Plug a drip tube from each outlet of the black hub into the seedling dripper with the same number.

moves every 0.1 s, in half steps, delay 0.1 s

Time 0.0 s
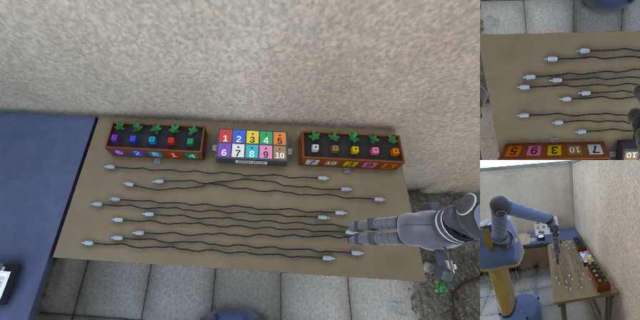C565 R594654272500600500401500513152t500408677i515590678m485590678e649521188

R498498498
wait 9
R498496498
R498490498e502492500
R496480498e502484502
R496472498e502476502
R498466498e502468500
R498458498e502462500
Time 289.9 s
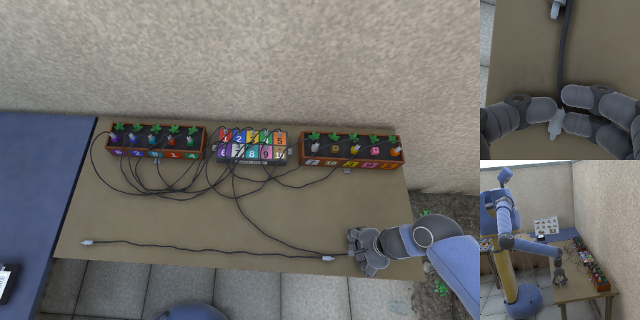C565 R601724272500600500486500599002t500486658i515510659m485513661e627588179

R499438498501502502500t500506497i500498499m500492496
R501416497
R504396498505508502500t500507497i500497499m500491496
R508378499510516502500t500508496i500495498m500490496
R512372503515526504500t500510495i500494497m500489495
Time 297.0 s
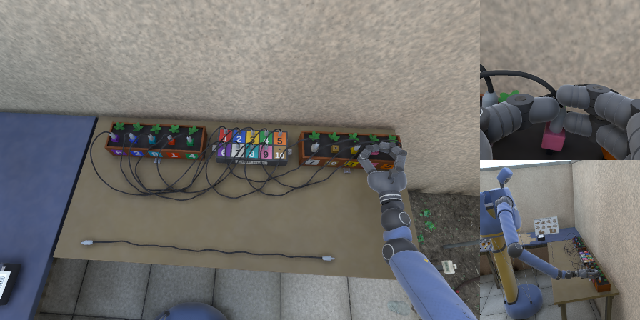C565 R622693356505507600599484496001t500487658i515507658m485514661e613615189

R497494497t500489502i500513502m500509500
R495488498t500493500i500505501m500505500
R497488497t500495499m500501500
R496490495
R497488477t500499500
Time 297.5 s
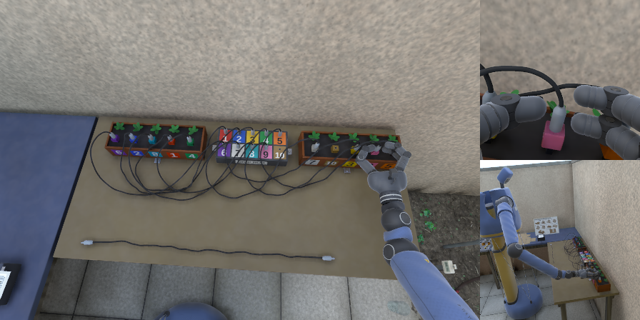C565 R622693356505507600599484496025t500475659i515522660m485522660e614614188

R496480451
R497460418499498498500t500502500
R494442391498492496500t500503500e554404439
R480430384498482495500t500503500e557378442
R462426388495474493500e552370453
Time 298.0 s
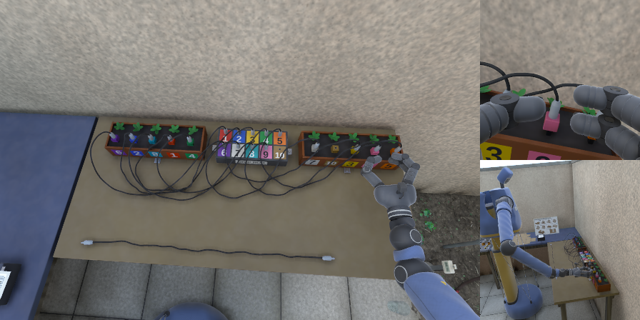C565 R621685340504508600598482498024t500475659i515522660m485522660e623600177

R421444410497466493500
R379468438498460490500
R352486456501454487500
R343492462504448485500
R345496465509444485500
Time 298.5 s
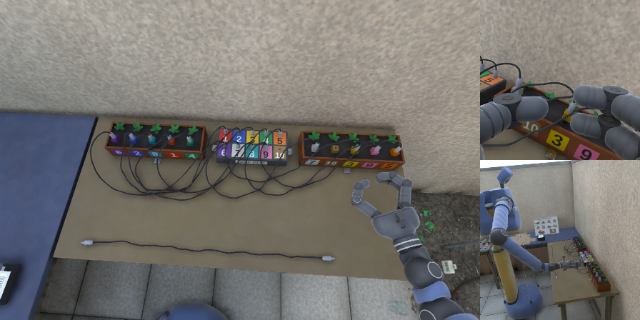C565 R596673318474513596592474529022t500477659i515522660m485522660e631576169

R346498467511440484500
R342500469515436480500
R341500472521432478500e491526534
R349500475526434480500e488532547
R361498478528438479500e485536550
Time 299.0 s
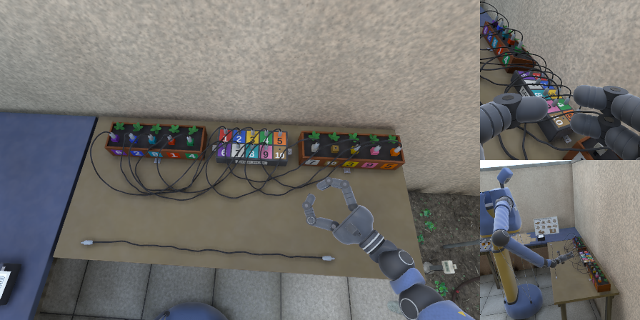C565 R552673309430511571559453566022t500477659i515522660m485522660e630580173

R373500479527442482500e483536551
R387498482527446482500e483532556
R398498486525452482500e483524565
R402498486526456484500e481518572
R405498487528456483500
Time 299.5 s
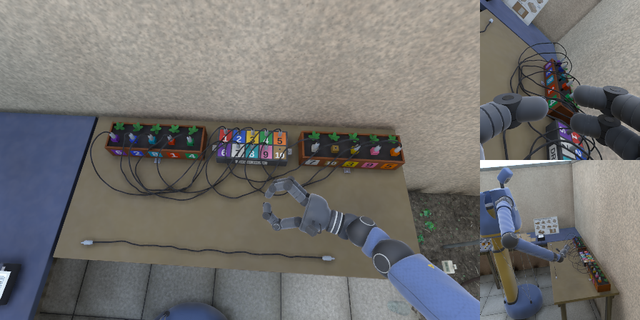C565 R519674302406512532514428568022t500477659i515522660m485522660e626588187

R403498488530456483500
R390498487535452480500e462530593
R379500483539446479500e449548597
R381498482539446479500e443542604
R389496486538452481500e445516609
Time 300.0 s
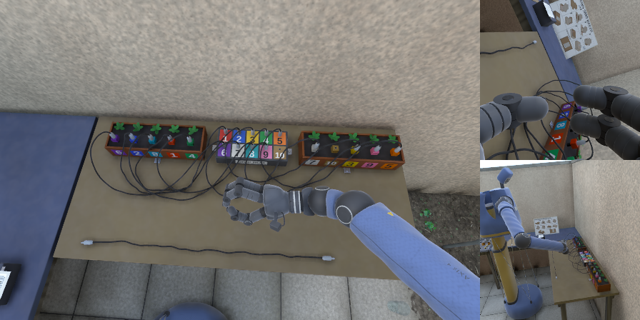C565 R491675298403523497478411541022t500477659i515522660m485522660e617596209

R389496486539452480500
R379498483543448479500
R367498482547444477500
R364500479549444476500
R368500479548448475500e396478635
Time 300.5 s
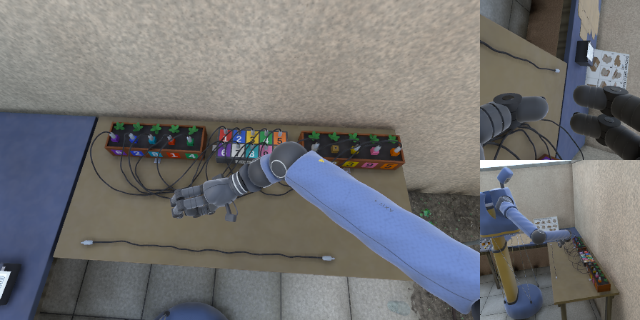C565 R459676292418547468454412488022t500477659i515522660m485522660e600597240

R374500477544450476500e389470630
R382500480541454480500
R386504480539456480500
R391504480538458481500
R395506481533462481500
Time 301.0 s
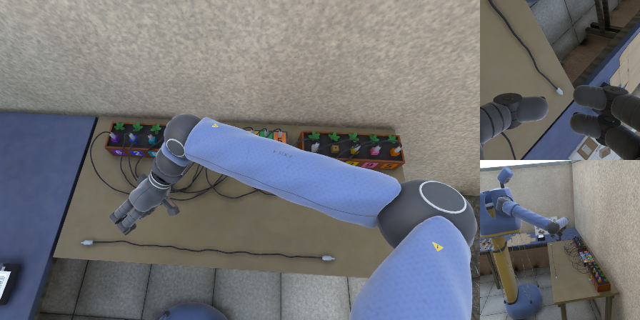C565 R427678287447576462458438434022t500477659i515522660m485522660e568592274

R397506480531464482500
R401508478531466482500e354466571
R403512479530468483500e349468560
R404514481528470483500e346472548
R407520482526470484500e348476536
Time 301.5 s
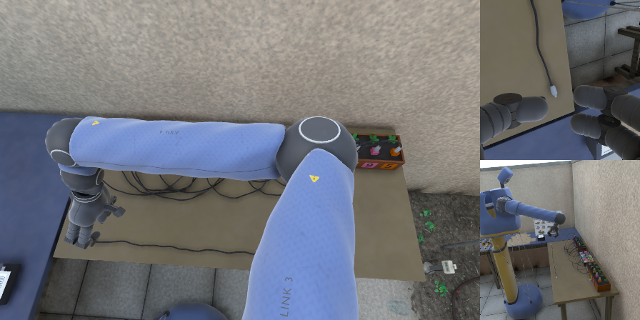C565 R400681282472592474477467408022t500477659i515522660m485522660e529584294

R409526481524470485500e345480525
R413542481523472483500
R420566483525472482500
R433582486523472483500e354502490
R454590490519478487500e373488488
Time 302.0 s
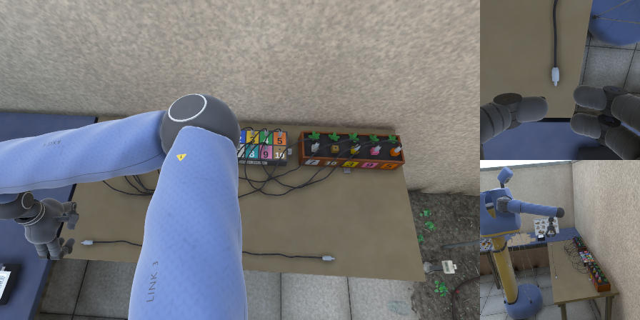C565 R377693278492599490502490400022t500477659i515522660m485522660e486581299

R476582495514486492500e416496487
R495546498509492496500e463510490
Re492506497
hold
hold
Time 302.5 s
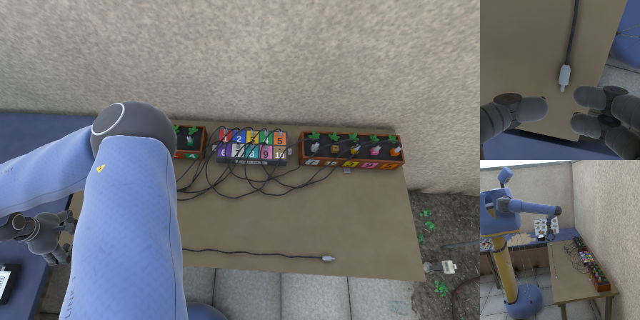C565 R370709278501600500514500401022t500477659i515522660m485522660e466581297

hold
hold
R499500498
R501502497
hold
hold
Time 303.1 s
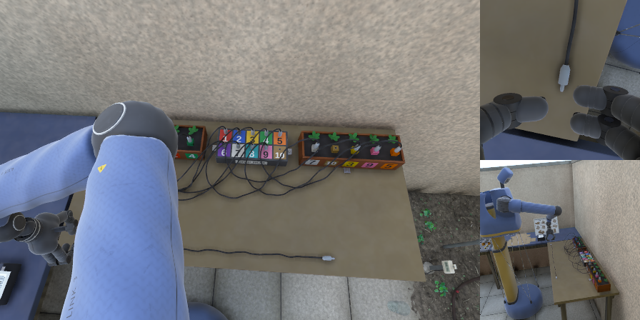C565 R370709277500600500514500401022t500477659i515522660m485522660e467581297

R514516498
R530536498
R536548497498502501500
R531550497
R518544496500500500500
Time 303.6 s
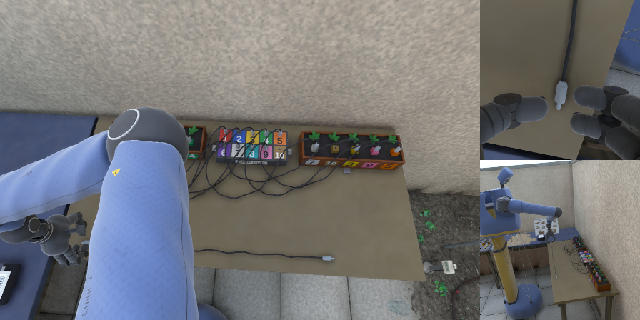C565 R376716277500600500513500401022t500477659i515522660m485522660e471585296

R507536497
R501524497
R499516498
R499508498
hold
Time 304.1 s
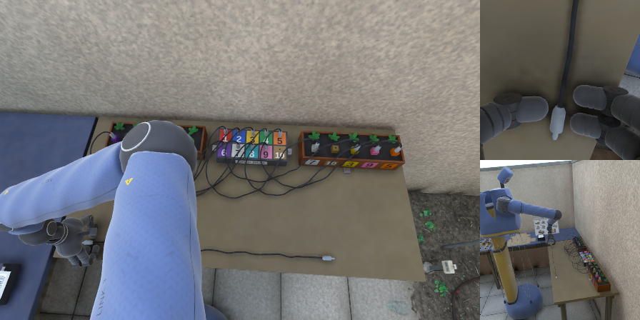C565 R378725277500600499513499401022t500477659i515522660m485522660e472591295

hold
Rt500504500i500495500m500495500
hold
Rt500504500i500495500m500495500
Rt500503500i500495500m500495500
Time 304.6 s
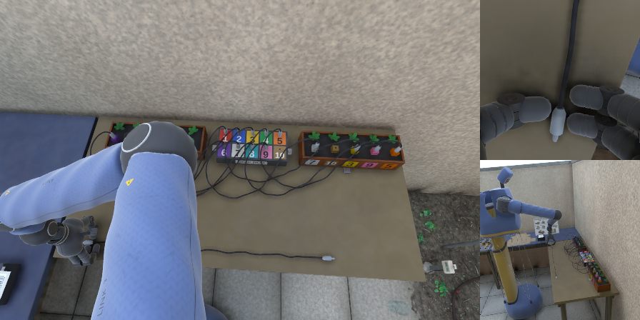C565 R378725277500600499513499401015t500480658i515518660m485518660e472591295

Rt500503500
Rt500503500
Rt500502499i500498499m500498499
Rt500506496i500494497m500493497
Rt500512493i500489495m500489495
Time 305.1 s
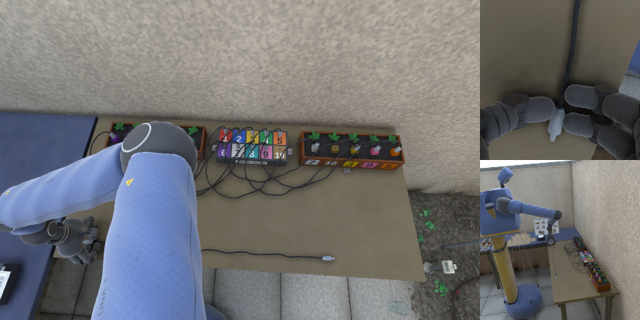C565 R378725277500600499513499401007t500484658i515513660m485514660e472591295

Rt500510495i500491496m500491496
Rt500506497i500496498m500493497
Rt500502499i500500501m500495498
Rt500500501i500501501m500497499
Ri500501501
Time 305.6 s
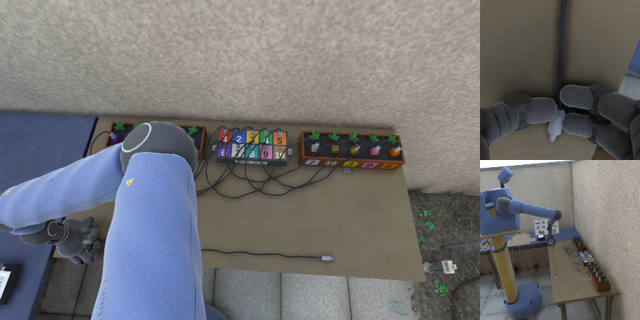C565 R378725277500600499513499401003t500485657i515510659m485513660e472591295

Rm500497499
hold
R499494498t500504498i500498498m500496498
R499482498t500506497i500496498m500494498
R500468500t500507496i500495497m500493497
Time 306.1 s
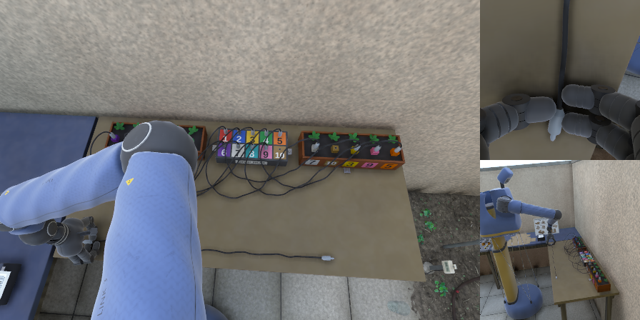C565 R378724277500600499513499401004t500485658i515511660m485513660e473591295

R502458499
R514444498498502501500e524462516
R534428498495506504500e555454522
R549426498493514510500t500507497i500496498m500492497e589448524
R558432498488522516500t500508496i500495498m500491496e624458518
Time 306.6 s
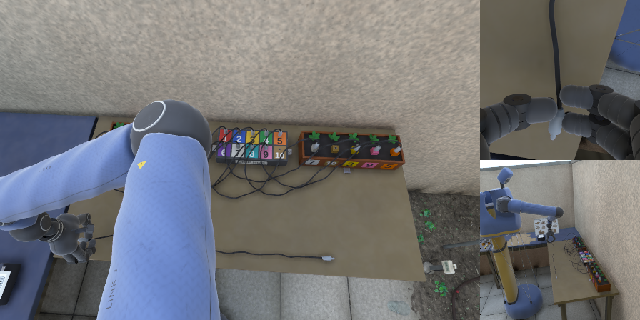C565 R383710277498600498510498401002t500486658i515509659m485513660e479582298

R563438499483526521500t500510494i500493496m500489494
R564446500481530521500t500512493i500492495m500487493
R564452500479532522500t500513492i500491495m500486493
R564462502479532522500t500514492m500485493
R566470506479532522500
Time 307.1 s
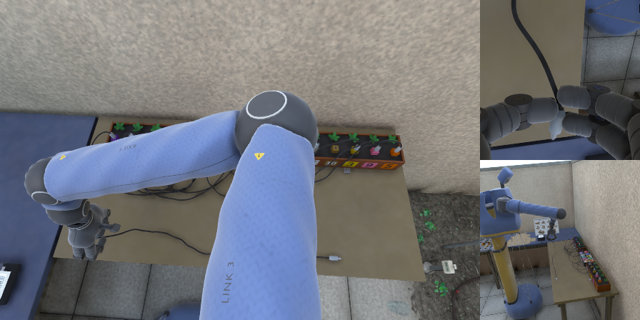C565 R400694277476596486485483403000t500487658i515506658m485513660e518577298

R568476510477534523500i500492496e657520444
R568480511476536524500
R569484513473538523500
R572486514471540524500
R574488515470542526500
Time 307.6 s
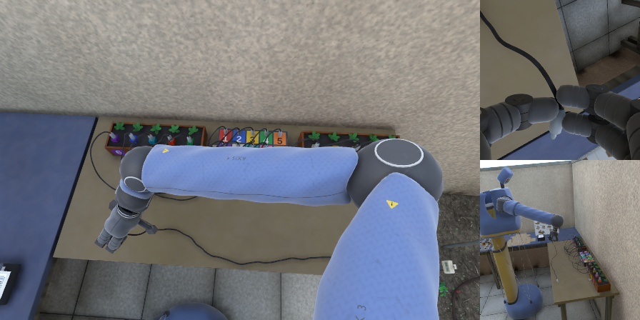C565 R418687280451584479461456419000t500487658i515506659m485512661e559583283

R576490515466544528500e629530391
R580492517465548529500e619528384
R585494519463552529500e612528377
R589498518459554531500e602528370
R589498520455556533500
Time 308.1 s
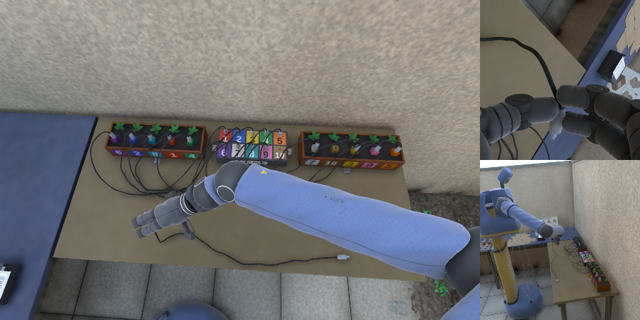C565 R440684285423561483448424460000t500487658i515506659m485512661e592591253

R588498520455556533500
R587502519457556532500
R585502519457554532500
R585502519456554535500e545516393
R585504519458556534500e536514399
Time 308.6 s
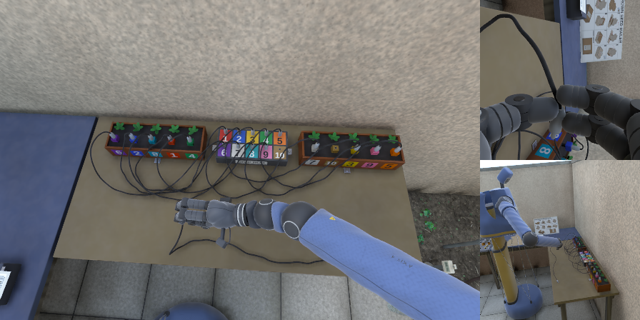C565 R463682292406533507469407519000t500487658i515506659m485512661e612596220

R583504520461556535500e530514404
R581502521461556535500
R582504523463556536500
R584502527466556537500
R586502532467558539500
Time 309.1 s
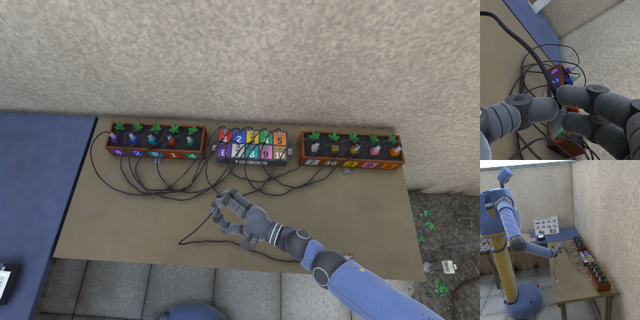C565 R487682300412514546517420557000t500487658i515506659m485512661e620599196

R588502536467560539500
R593504542469562540500e494528457
R595502552476562539500e488536468
R594502566480564539500e479550477
R590504576484564538500e471560489
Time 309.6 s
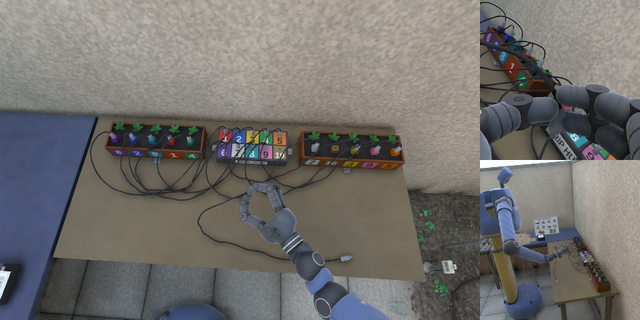C565 R514682314444505583572453551000t500487658i515506659m485512661e620605183

R579506590488560533500e460572502
R567508602493556529500e447582519
R554510612498550525500e437588536
R541514618500542520500e430588548
R532524613499532513500e431576552
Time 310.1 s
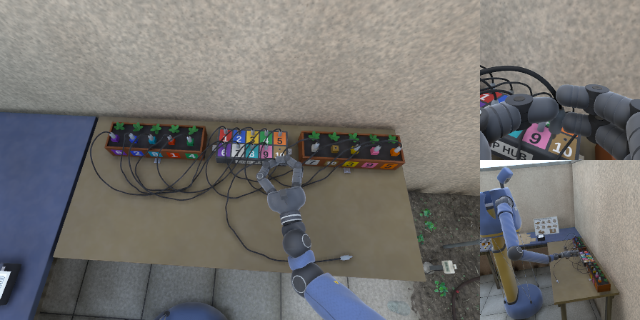C565 R534684342487502599597480513000t500487658i515506659m485512661e609623186

R529534596500520509500e439558551
R520546565500510504500e452544539
R508554534e462534523
R499548513e471528513
R497536503e479520507
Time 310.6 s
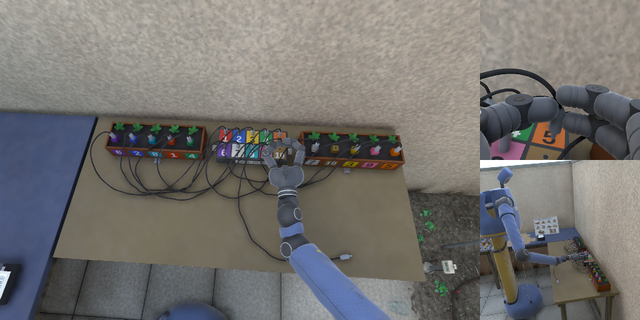C565 R541694361499501600599486501000t500487658i515505659m485512661e595637197

R496520500
hold
hold
hold
hold
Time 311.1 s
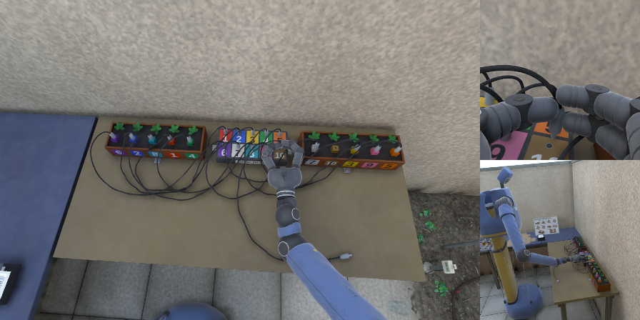C565 R541698362499501600599486501000t500487658i515505659m485512661e592640198

hold
hold
R497496499
hold
hold
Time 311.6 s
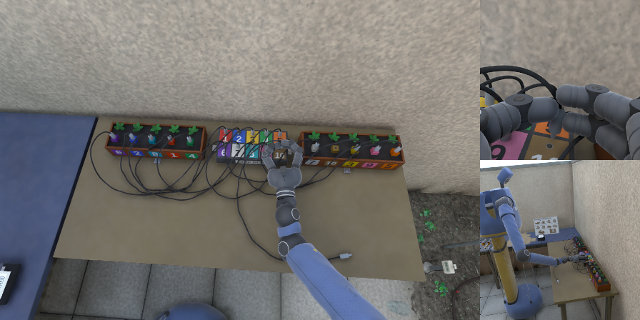C565 R541698362499502600599486501000t500487658i515505659m485512661e592640198

hold
hold
hold
hold
hold
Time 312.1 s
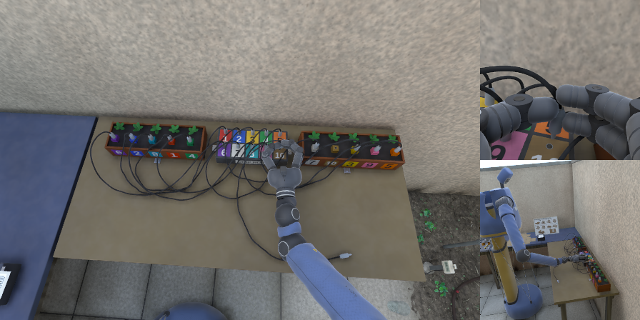C565 R541698362499502600599486501000t500487658i515505659m485512661e592640198

hold
hold
hold
hold
hold
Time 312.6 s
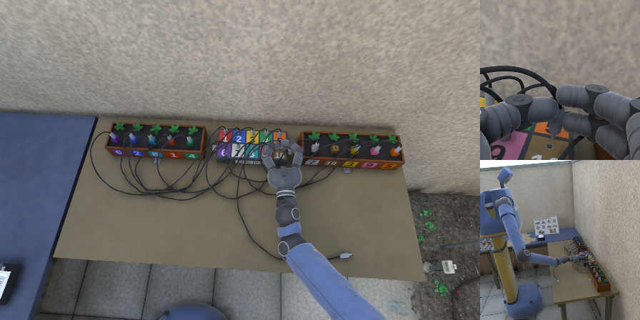C565 R541698362499502600599486501000t500487658i515505659m485512661e592640198

R496506500490502498500
R495516502483502496500
R497512503488502499500
R497508503
R497506503
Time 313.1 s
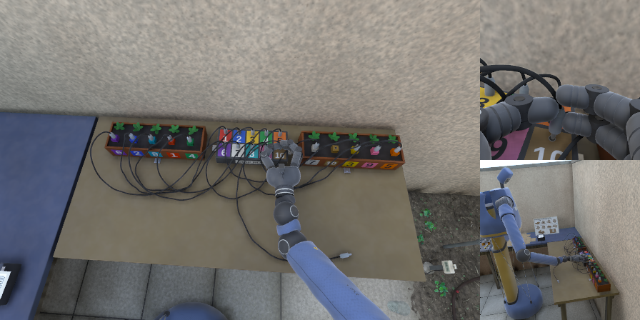C565 R540701363501509600599485500000t500487658i515505659m485513661e593638198

R499504503
R498504501
R497504499
R498506496
R498508496
